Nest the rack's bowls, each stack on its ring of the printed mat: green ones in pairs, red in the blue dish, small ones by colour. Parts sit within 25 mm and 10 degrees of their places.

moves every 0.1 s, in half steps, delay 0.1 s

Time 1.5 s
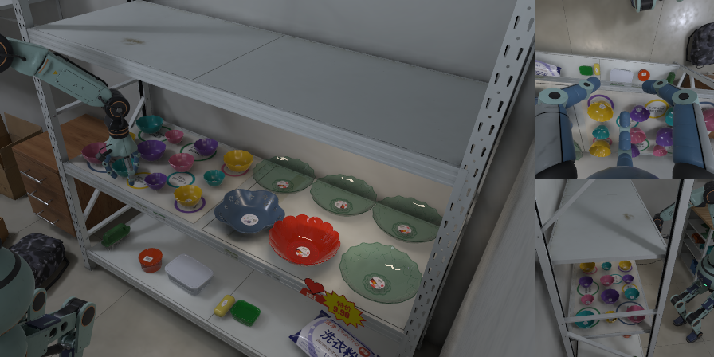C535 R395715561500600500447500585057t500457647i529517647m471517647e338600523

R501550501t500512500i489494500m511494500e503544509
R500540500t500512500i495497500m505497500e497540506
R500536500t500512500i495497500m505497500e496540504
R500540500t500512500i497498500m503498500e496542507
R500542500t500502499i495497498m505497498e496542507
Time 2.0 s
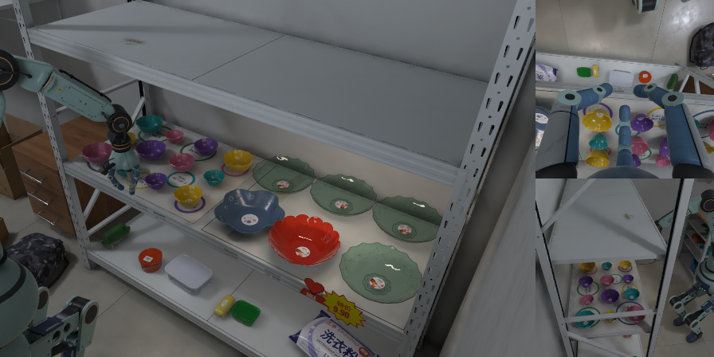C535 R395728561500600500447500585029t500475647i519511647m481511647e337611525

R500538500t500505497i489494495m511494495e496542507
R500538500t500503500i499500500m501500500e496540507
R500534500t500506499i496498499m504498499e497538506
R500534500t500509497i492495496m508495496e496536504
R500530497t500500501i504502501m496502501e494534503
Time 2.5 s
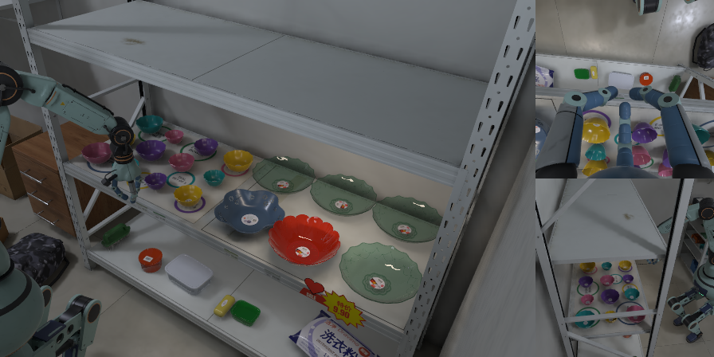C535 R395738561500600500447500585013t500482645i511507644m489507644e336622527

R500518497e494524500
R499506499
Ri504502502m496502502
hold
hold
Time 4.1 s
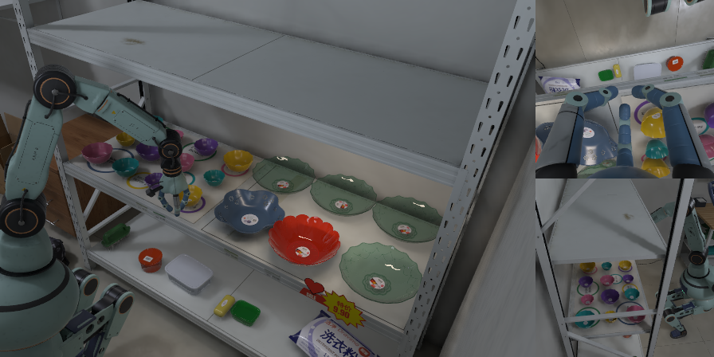C535 R438741551499600500473500596024t500480647i517510647m483510647e371625535

hold
hold
hold
hold
hold
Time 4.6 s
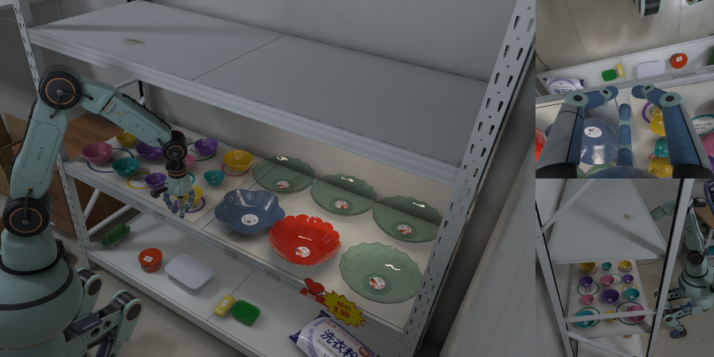C535 R439741550500600500474500596024t500480647i517510647m483510647e372625535

hold
E510500
E531500
E554500
E562500
E550500
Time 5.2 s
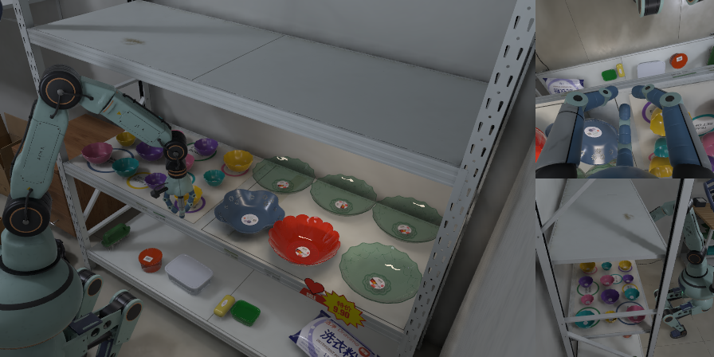C535 R439741550500600500474500596024t500480647i517510647m483510647e372625535

hold
hold
hold
hold
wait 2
R497502511504524496500
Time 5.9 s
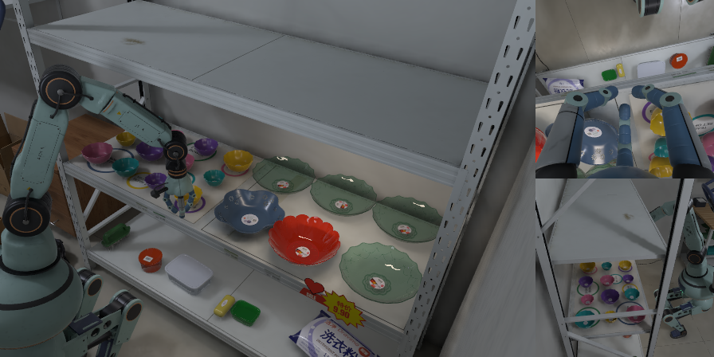C535 R439741550500600500474500596024t500480647i517510647m483510647e372625535

R494506525507548490500
R489510538513568490500
R488510545517580492500
R488510545523584495500
R488510542527584499500
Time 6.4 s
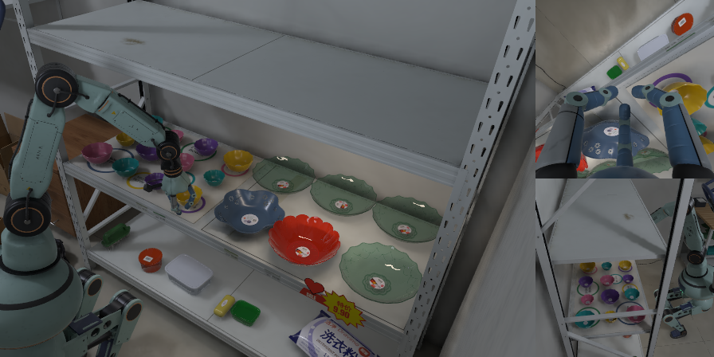C535 R437743559509599508529490595024t500480647i517510647m483510647e368624535

R489510544530584505500
R489512544532584510500
R489512544535580516500
R489510541534576520500
R491508534528560520500
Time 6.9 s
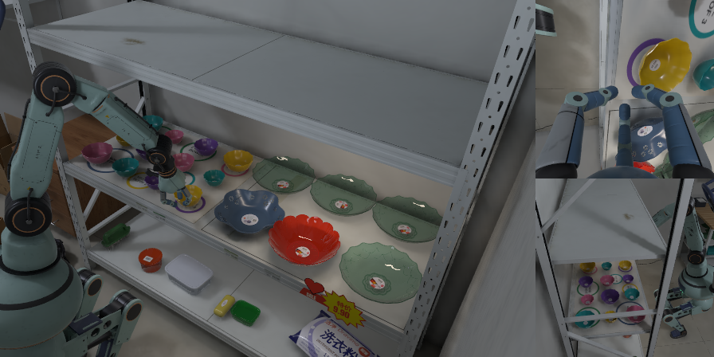C535 R434746571514595526588476541024t500480647i517510647m483510647e368624536

R494506525521542516500
R498502513513522510500
hold
hold
R504516507
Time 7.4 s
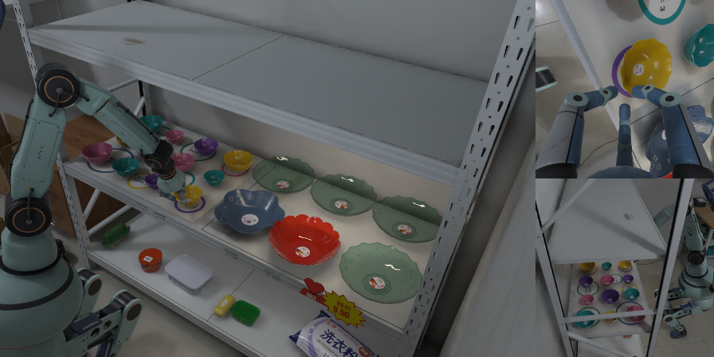C535 R433747576512593535598482512024t500480647i517510647m483510647e369624536

R507530516501498499500t500505500i496498500m504497500
R508534517
R505526511t500505500i495497500m505497500
R503516506t500505500i495497500m505498500
Rt500505500i495497500m505498500
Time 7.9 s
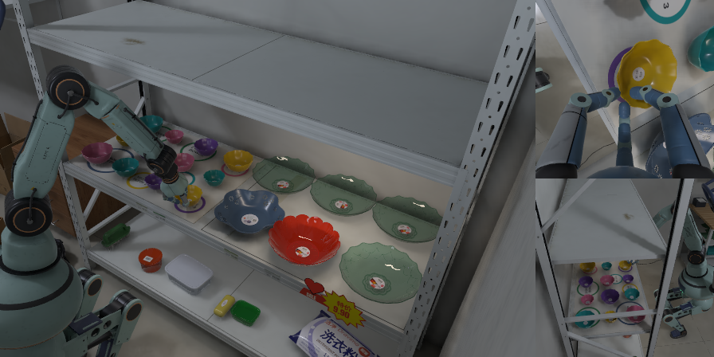C535 R434754579512593536597482513014t500485647i513508647m487507647e375628540

Rt500505500i495497500m505497500
Rt500505500i495497500m505497500
Rt500505500i495497500m505497500
Rt500503498i495497497m504498497
Rt500507495i488493492m511494493
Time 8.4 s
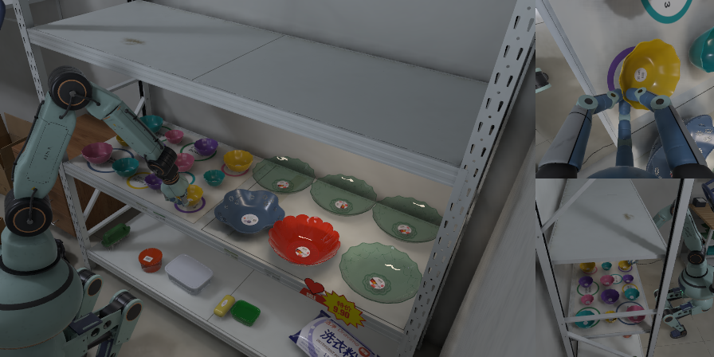C535 R435754579513593536597482513003t500491647i509505648m492505648e375628539

Rt500512492i481489486m517491487
R500496500t500514492i480489486m518491487
R499472501501502501500
R501446507503502500500m517492489
R514432523503502500500t500512493
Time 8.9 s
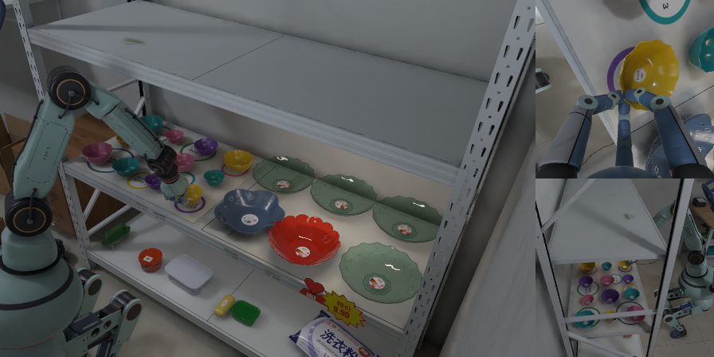C535 R435749580513592536598482512000t500493645i508504647m493503645e371626538

R529434544501504501500i481489486m517493489
R543454564500508500500
R551478576500510500500
R554494584500510500500
R555498586501510499500
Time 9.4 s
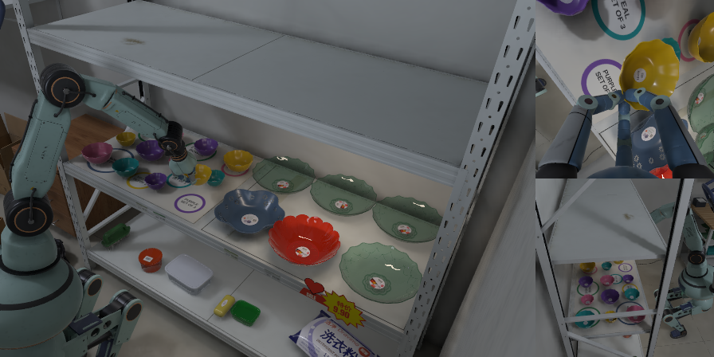C535 R445737595514592536598482506000t500493645i508504646m493503645e374629542

R556500584501510499500
R555500583501510499500
R554500584501510499500
R554500584501510499500
R555500583501510499500
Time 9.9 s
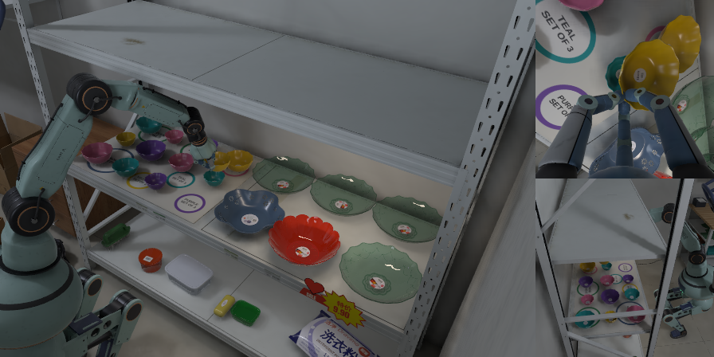C535 R460737618518593533598482497000t500493645i508504646m493503645e386641554

R552500580501510499500m517494489
R541502563501506499500
R528502543501504499500
R515500521
R504498507
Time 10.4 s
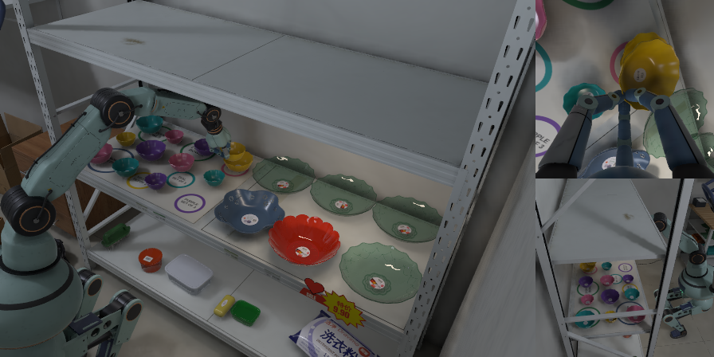C535 R471738635520593532598482490000t500493645i508504646m493503645e394655562

hold
R500500500m518495490
R503502503
R512502516501502499500
R521506530500504500500
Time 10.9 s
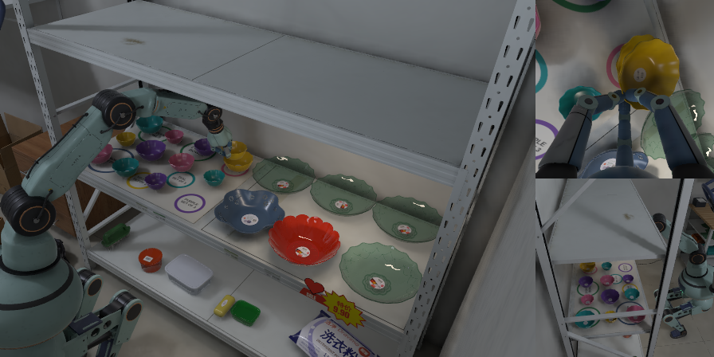C535 R472738636521592532598481490000t500493645i508504646m494503646e395656563

R522522532496504501500
R517536523494504503500
R510538513494502503500
R503536506496500504500t500508496i485491490m513496493
R501532501496500504500t500503499i494497497m505499498
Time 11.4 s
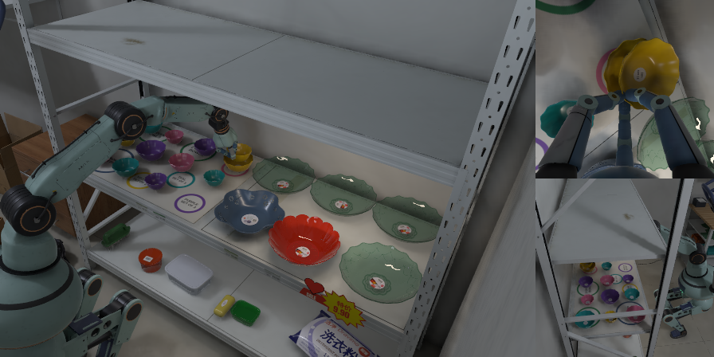C535 R476745642520594528598483488000t500493645i508504647m494503646e400670569

R500524500496500501500t500499500i501501500m499501500
R500512500t500497500i503502500m497502500
R500502500500500500500t500495500i504502500m496503500
R500500500t500496500
Ri502501500
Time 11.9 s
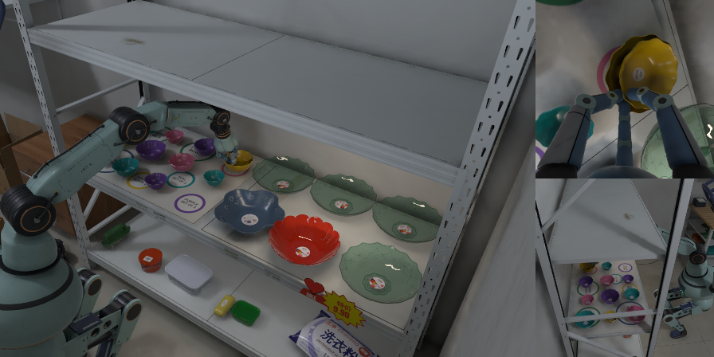C535 R476749642518595526598484488008t500489646i512507647m490505646e401672569

hold
hold
R496482496499500501500t500496500i502501500m497502500
R492464491t500493500i504503499m494503500
R483458494t500494501i504503500
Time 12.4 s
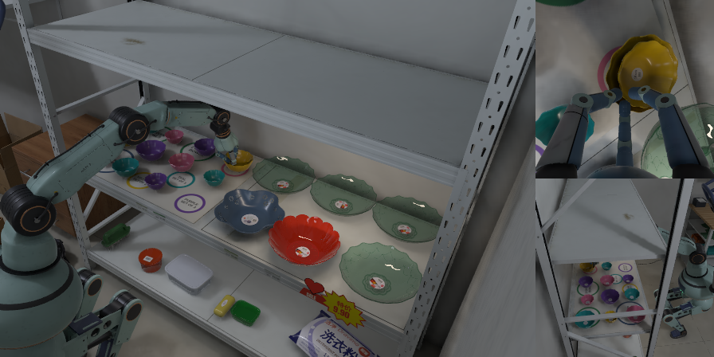C535 R475747641518595525598485488013t500486646i514508647m488507646e400670569

R472466505500498500500t500496501i503502500
R451484527501498499500
R430504548503498497500
R418514556503496497500
R414516561504496499500
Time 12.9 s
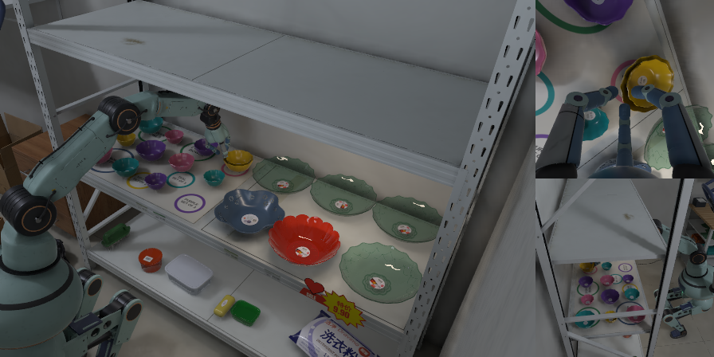C535 R462742648519594527598483490023t500480647i517510647m483510646e391661571

R411516563504496499500
R414516561503498497500
R430514548503498497500
R448510536
R474504519
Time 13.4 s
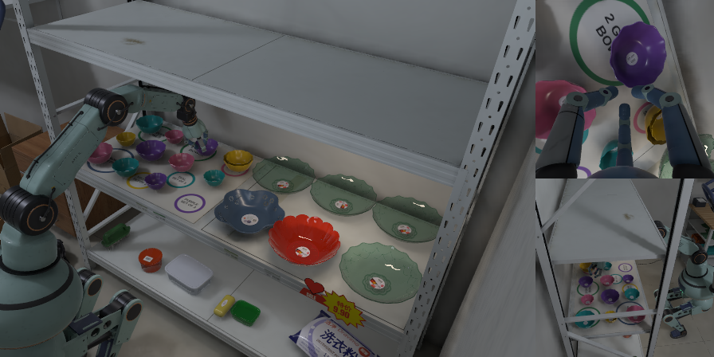C535 R441746663520593530598481492023t500480647i517510647m483510646e382660576

hold
R500500500
hold
R500502500
R497518503501498501500
R494534508t500505500i496497500m504498500
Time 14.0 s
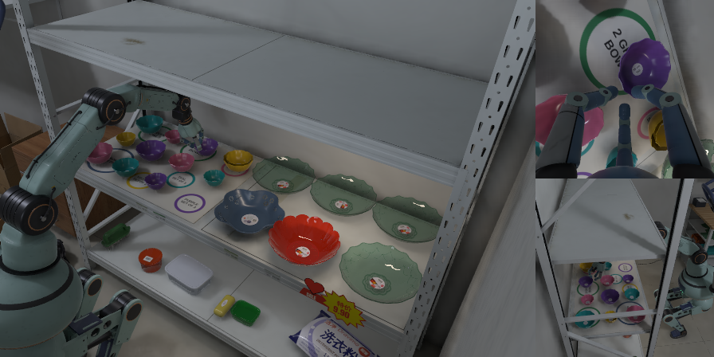C535 R438747665520593531598482492023t500480647i517510647m483510646e382660577

R498538510
R503530509501500499500t500505500i495497500
R503516506t500505500i495498500m504498500
Rt500505500i495498500m504498500
R500500500t500505500i495497500m504498500
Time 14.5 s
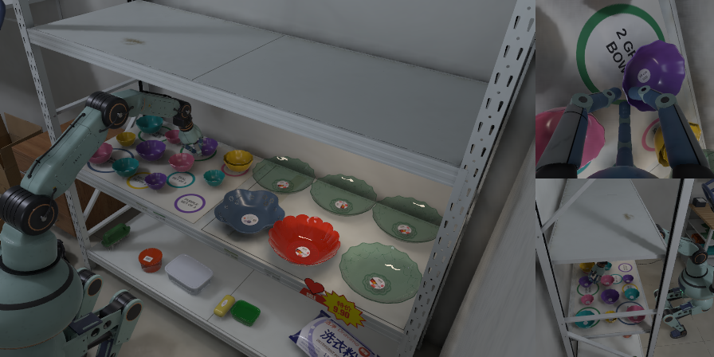C535 R438755667520593531598482493011t500487647i512507647m488507646e383664579

Rt500505500i495497500m504498500
Rt500505500i497498500m504498500
Rt500502498i495497497m503498498
Rt500507495i488493492m510494493
Rt500512492i481489486m516491488
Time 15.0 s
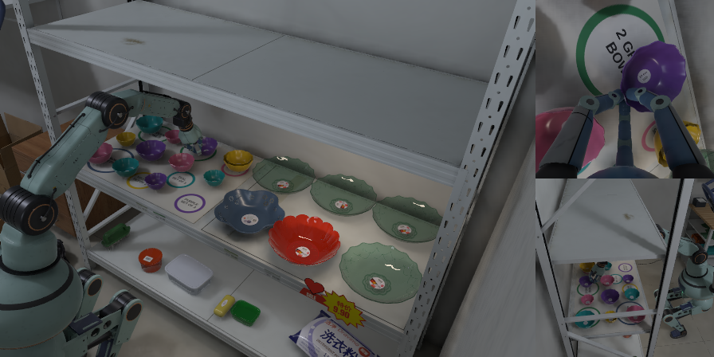C535 R438755667520593532598482493003t500492647i509505648m491505647e383664579

R500496500t500514492i480489486m518491488
R500482500507500496500m517493490
R499464499513500490500t500512493m516493490
R486448494519500488500
R469442494523498486500
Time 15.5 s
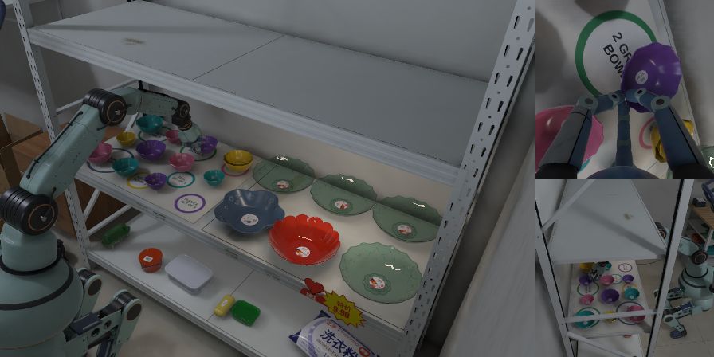C535 R438749667524589538597478491000t500493645i508505646m493502644e380656575

R444452488517498489500
R421472484510496493500
R411488483
R407496481501496499500
R407500481500496500500
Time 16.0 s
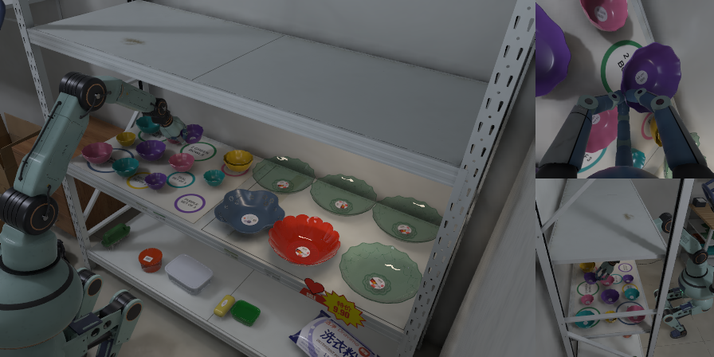C535 R419740664529582549595471491000t500493645i508505646m493502644e368640566

R407500481499496501500
R408500483499496501500
R413500481499496501500
R431500486
R448500489500498500500
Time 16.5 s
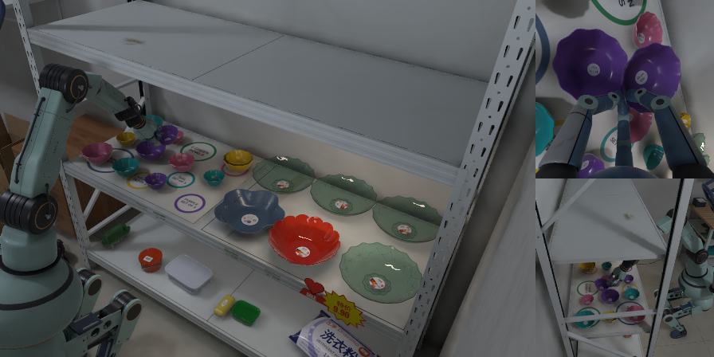C535 R395740659528582550596471494000t500493645i508505646m493502644e360634561

R473502495
hold
R500500500
hold
hold
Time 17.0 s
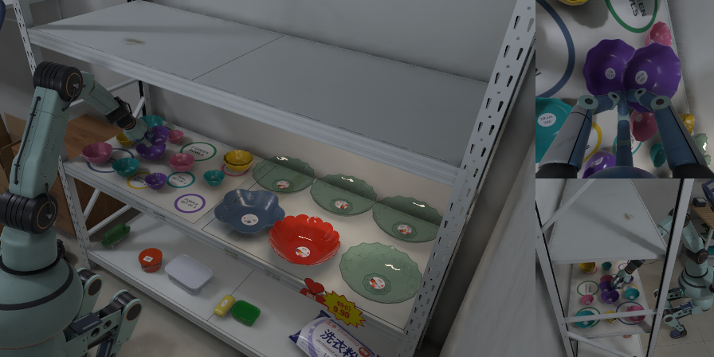C535 R390740658527582550596471495000t500493645i508505646m493502644e359633560

R500500500
hold
R497500500t500511494i481487486
hold
hold
hold
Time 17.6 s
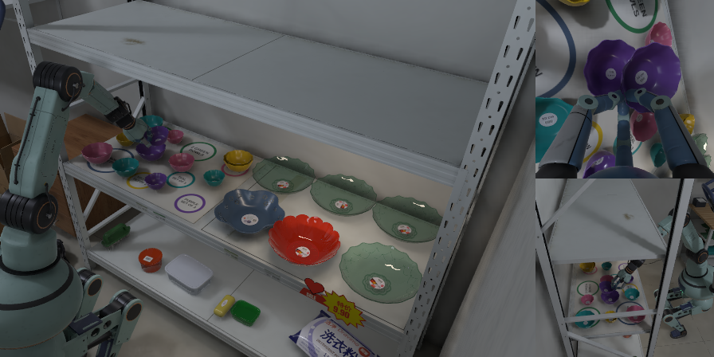C535 R390740658527582550596471495000t500493645i508505646m493502644e359633560

R479504498497500503500
R460510496493498504500
R466514497489498505500
R482518498483500508500
R493520501480500511500
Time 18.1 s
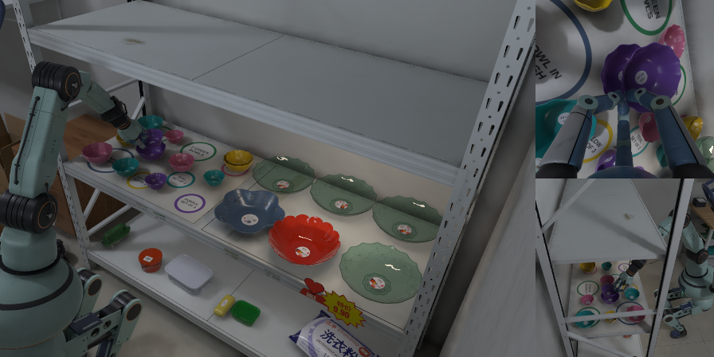C535 R383743657523587543597475498000t500493645i508505646m493502644e357634562

R497522503479500512500
R500518503483500511500
R500512500487498507500
R500508500489498505500
R499508501491500506500
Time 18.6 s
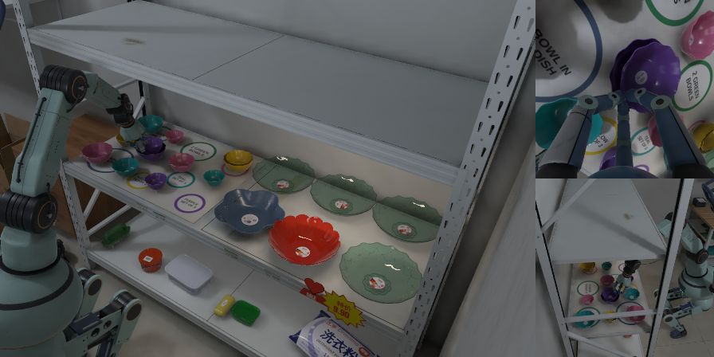C535 R382747657515595529599483502000t500493645i508505646m493502644e359639568

R501508501493500504500
R501508501493500504500t500508496i485490490m512495493
R500508500493500504500t500503499i495497497m504498498
R500506500493500504500t500499500i501501500m499501500
Rt500497500i503502500m497502500
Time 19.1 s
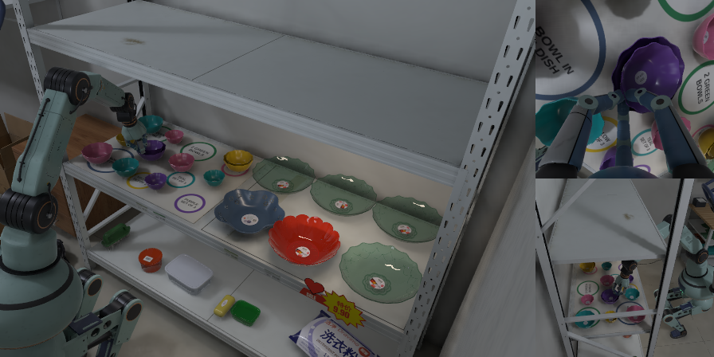C535 R382749657511597522599488503001t500492646i509506647m492502645e360642571

Rt500495500i503502500m497502500
Rm498501500
Rt500498500
Rt500499500
Rt500497500i503501499m498502500
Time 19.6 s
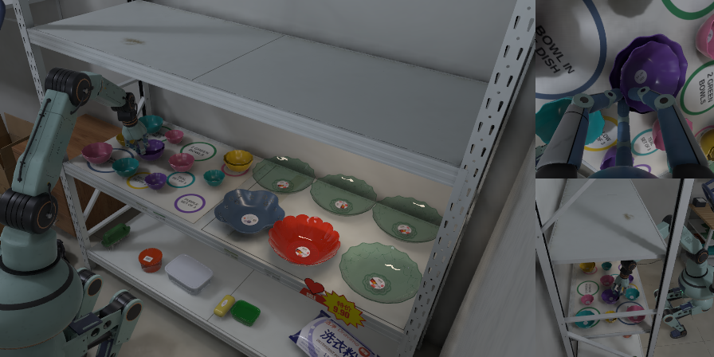C535 R382749657511597522599488503008t500488646i512508647m490504645e360642571

R499488496499500499500t500495500m497503501
R497474491t500493501i503501500m496504502
R495468489500502497500t500486501i509505501m490508502
R495470486503502497500t500490501
R496492484507500496500i507504500
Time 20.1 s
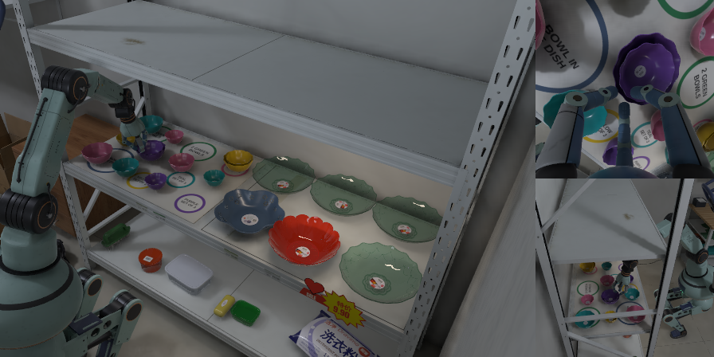C535 R382743654513597522599486502029t500475647i519511647m481511647e359638567

R496520482511500495500t500499500m496502500
R496524487507500496500m498501500
hold
hold
R500518503503500500500
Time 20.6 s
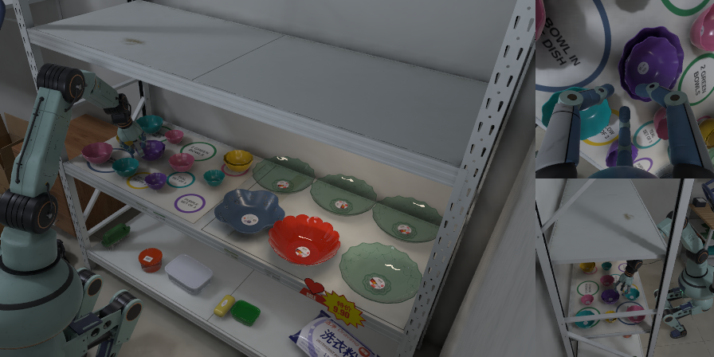C535 R381746652516595527599483501036t500474647i522513647m478513647e358636565

R501536504t500505500i496497500m505497500
R503538506
R501530507t500505500i496497500
R501516504t500505500i495498500m505497500
Rt500505500i495498500m505497500
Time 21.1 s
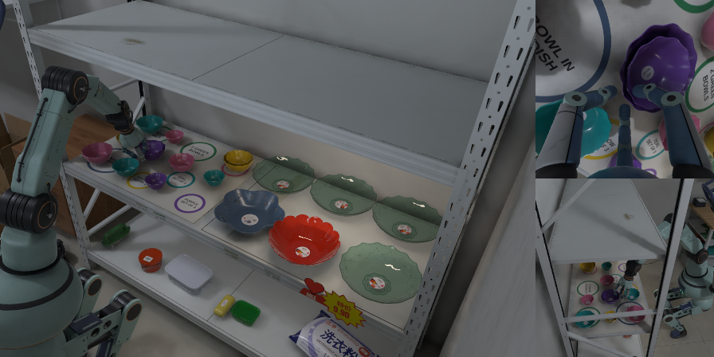C535 R381754653516595528599483501024t500480647i518510647m483510647e359640569

Rt500505500i495498500m505497500
Rt500505500i495497500m505497500
Rt500505500i499499500m505497500
Rt500505500m505497500
Rt500505500m505497500
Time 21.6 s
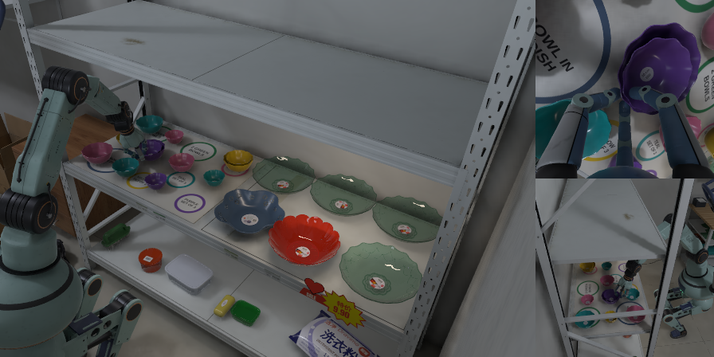C535 R381754653516595528599483501011t500488647i514508647m490506647e359640569

Rt500505500m505497499
Rt500505500m505497499
Rt500505500
Rt500503498i494496497m505497497
Rt500504497i492495496m507496496
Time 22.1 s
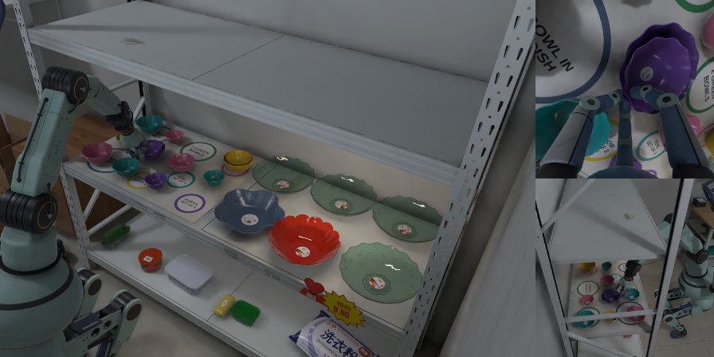C535 R381754653516595528599483501005t500493647i515509647m494504647e359640569

R500496500503498500500t500505496i490494495m509494494
R501470499509498497500t500507495i489494494m510494493
R506444489511498495500t500509495i487493493m512493492
R523434466513496493500t500509495m513493492
R541442444511494495500
